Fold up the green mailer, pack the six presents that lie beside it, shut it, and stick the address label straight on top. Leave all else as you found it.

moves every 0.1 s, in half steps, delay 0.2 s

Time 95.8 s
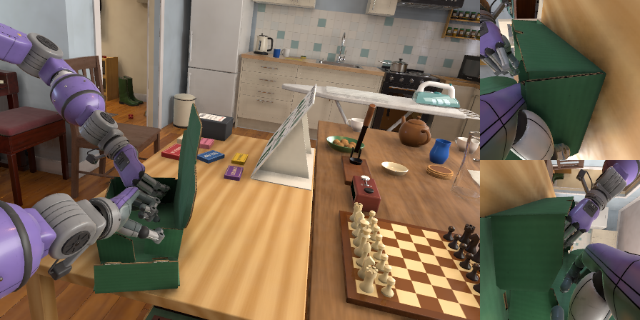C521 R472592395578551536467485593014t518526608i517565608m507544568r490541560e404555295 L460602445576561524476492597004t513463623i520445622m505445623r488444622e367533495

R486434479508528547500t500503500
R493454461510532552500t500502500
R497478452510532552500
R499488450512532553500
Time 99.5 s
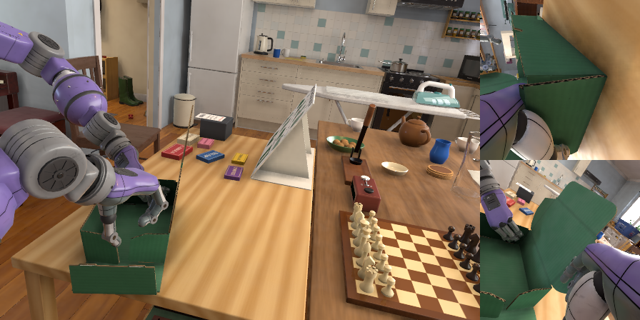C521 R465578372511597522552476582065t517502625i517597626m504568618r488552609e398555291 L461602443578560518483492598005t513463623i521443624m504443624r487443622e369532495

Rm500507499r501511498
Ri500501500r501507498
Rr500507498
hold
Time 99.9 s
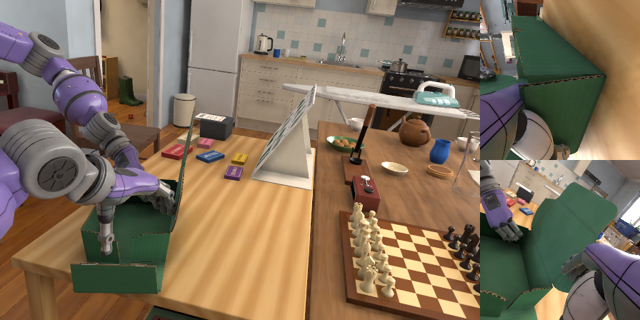C521 R465578372511597522552476582096t515488623i521605624m504605625r488604623e398555291 L461602443578560518483492598005t513463623i521443624m504443624r487444622e369532495

hold
Rr499502499
hold
Rr499501499
hold
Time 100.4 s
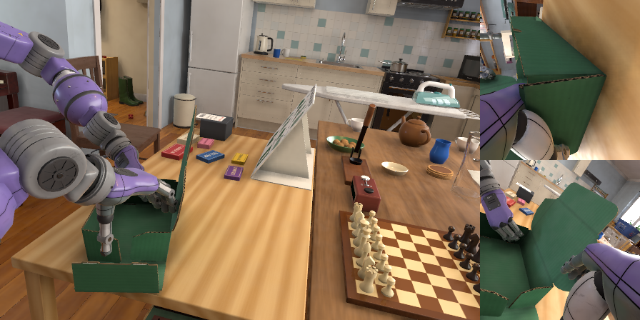C521 R465578372511597522551476582096t515488623i521606624m504606625r488609621e398555291 L461602443578560518483492598005t513463623i521443624m504443624r487444622e369532495

Rr499500500
hold
Rr499499501
Lt502489496
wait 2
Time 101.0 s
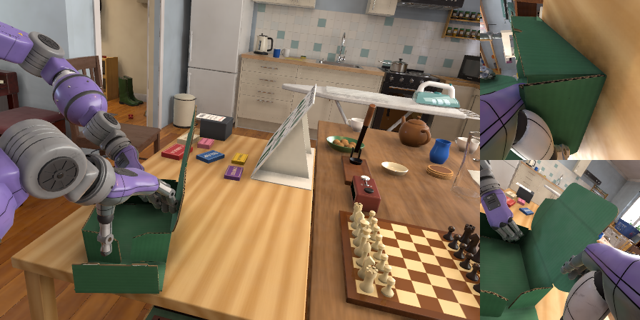C521 R465578372511597522551476582096t515488623i521606624m504606625r487608621e398555291 L461602443578560518483492598005t513463623i521443624m504443624r487444622e369532495

Rr499500500
Rr499499500
hold
hold
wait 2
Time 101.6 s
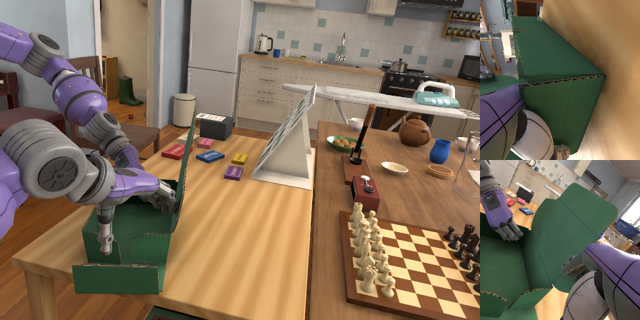C521 R465578372511597522551476582096t515488623i521606624m504606625r487606622e398555291 L461602443578560519483492598005t512464623i521443624m504444624r487444622e369532495

Rr500501500
Rr501501500
Rt500506501i500495501m500498500r501499500
R495502483506514499500t500513501i500489501m500493500r500493500
R489506463514532498500t500516501i500485501m500488500r500488500
R483510464520544498500t500514500i500487500m500488500r500489500e416530484
R482514478521550499500t500513500i500488500m500488500r500489500
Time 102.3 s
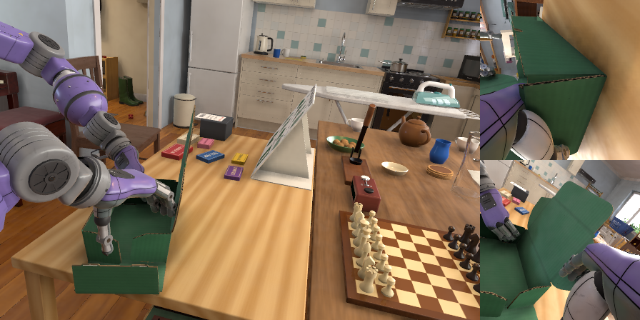C521 R464578370513596524557473578086t515498624i521597625m504601625r487602622e396555290 L461602443578560518483492598005t512464623i521443624m504444624r487444622e369532495

R496524479523552500500t500506500i500495500m500488500r500488500
R512536469524552499500t500505500i500495500m500489500r500489500
R517548460522548497500i500496500m500495500r500495500
R514558457520548498500t500503500i500498500m501500500r500497500
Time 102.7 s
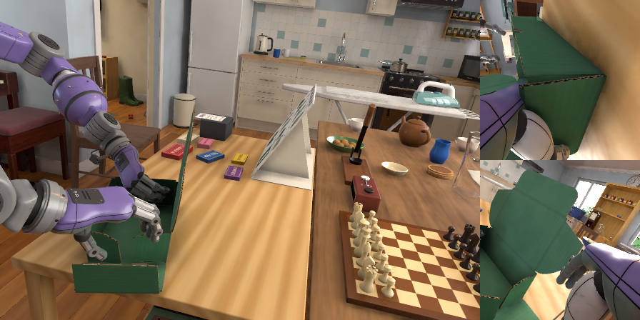C521 R463582364524591533580462547058t515511624i521584625m504585625r487586622e378564290 L461602443578560518483492598005t512464623i521443624m504444624r487444622e369532495

R502566468518546499500t500512499i500494499m500498499
R492572484518546499500t500501500i500499500m500499500
R489576501520548498500t500497500m500498500e417542633
R491574518520548498500e431532645
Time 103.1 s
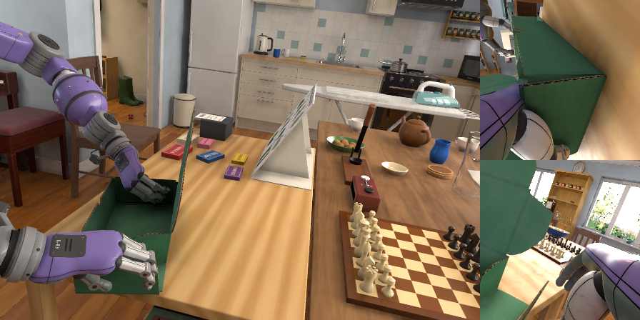C521 R465593356537585537590457511046t515519624i521578625m504581625r487581622e360575303 L461602443578560519483492598005t512464623i521443624m504444624r487444622e369532495

R495550522513532500500e462516603
R499524514506514499500e486506550
Re497502513
hold
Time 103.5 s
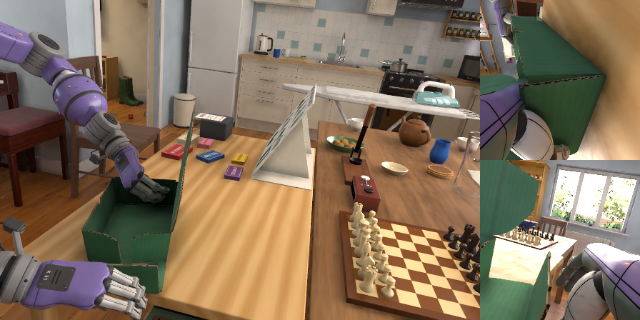C521 R463605358547581535588457481051t515514624i521580625m504580625r488581622e347581328 L461602443578560518483492598005t512464623i521443624m504444624r487444622e369532495

R502500504
hold
R502500504
R502498504
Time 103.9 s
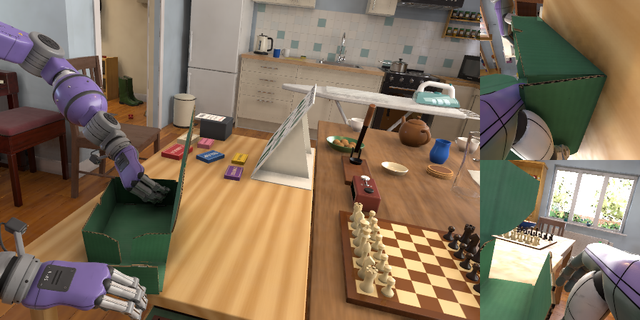C521 R463606358548580535588456481051t515514624i521580625m504580625r488581622e346581329 L461602443578560519483492598005t512464623i521443624m504444624r487444622e369532495

hold
hold
hold
R508512522506502502500e509502505 Lt503485495i500503499m501504499
R512514540e517504508 Lt505474489i500509496m501507497r501504499
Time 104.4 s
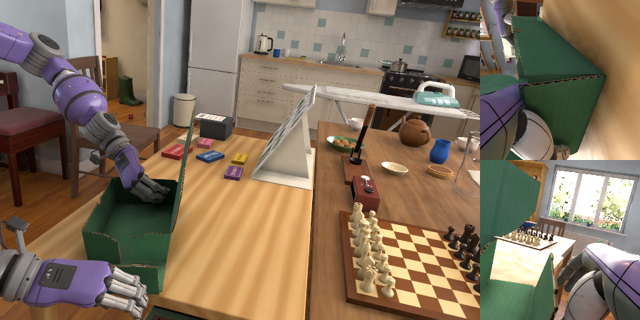C521 R463605359548580535588456481051t515514624i521580625m504580625r488581622e346581330 L461602443578560519483492598005t512464623i521443624m504444624r487444622e369532495

R509488537489498488500e505502509 Lt506469485i499513494m501509496r501505498
R500458528467492471500 Lt506468485m500510496
R495444532454482458500t503500501 Lt506468484
R495446539450474453500t505500501
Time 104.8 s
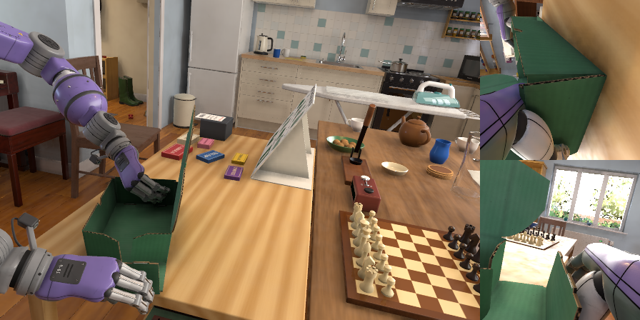C521 R465606364550580534587454481051t512514624i521580625m504580625r488581622e348582331 L461602443578560519482492598004t513463623i520444623m505444624r488444622e369532495

R495456547450466453500t507500501
R495466555454464455500t509501501 L501510498i501512495
R497482539472476470500t510502501
R499496520493490489500t512503501
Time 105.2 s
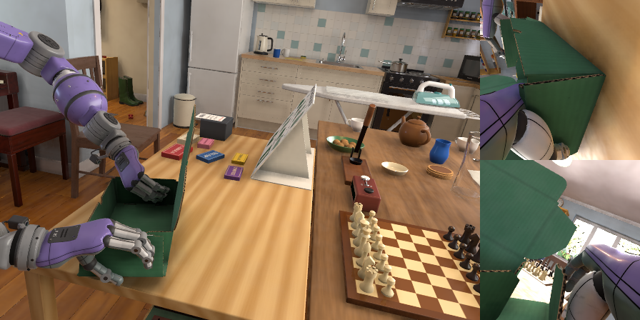C521 R464594370569569518568428516053t509512624i521580625m504580625r488581622e346581328 L461602444578560519482492598004t513463623i519444623m504445624r488445621e369532495

Rt510502500
Rt507506500i500497500m500498500
Rt506510500i500494500m500497500
Rt505508500m500497500r500492500
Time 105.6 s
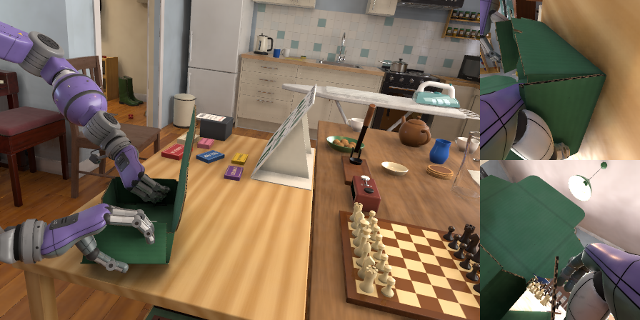C521 R464591374576563518555423533052t509512624i521580625m504580625r488581622e348581324 L461602444577560520482492598004t513463623i521445623m504445624r488445621e369532495

Ri500496500m500497500r500490500
Ri500497500m500497500r500491500
Rt504501500m500497500r500494500
hold
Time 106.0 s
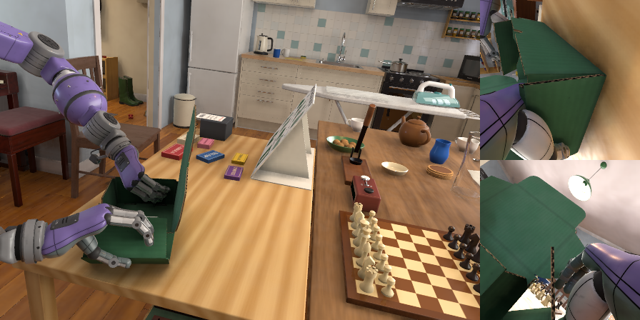C521 R464592375576563519555423532041t512520624i521574625m504576625r487575622e348581324 L461602444577560520481492598003t513463623i521445623m504445624r488445621e369532495

Ri500499500m500498500r500497500
R503500505497498498500
R505490522484478488500
R506482541470456476500t502495501i500506500m500506500r500506500
